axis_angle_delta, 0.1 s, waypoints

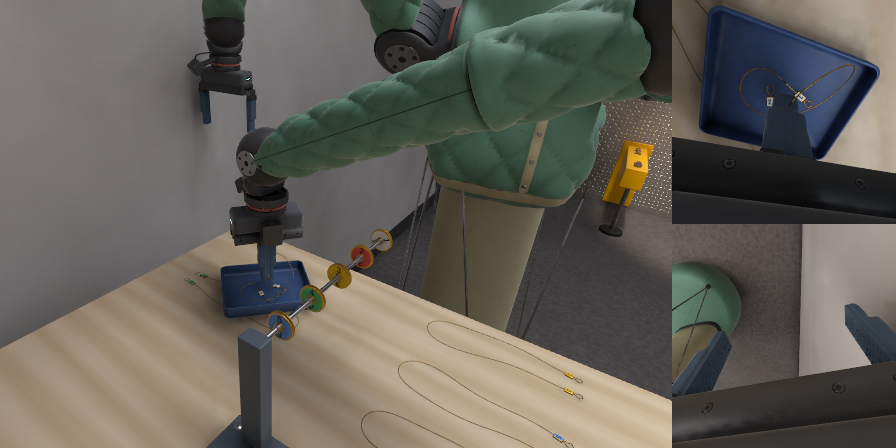R 200 -629 185, 0 0 -100, 0 -100 0, 110. L 522 -348 41, 0 0 -100, -67 74 0, 0. Camera 1076 -40 473, -84 -29 -47, -36 93 7

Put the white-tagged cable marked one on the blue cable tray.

right position: 0.0 0.0 0.0; rotation: -0.66 -0.75 -0.05 0.1
left position: 2.3 -2.1 -2.3; rotation: -0.01 -0.02 1.00 7.0
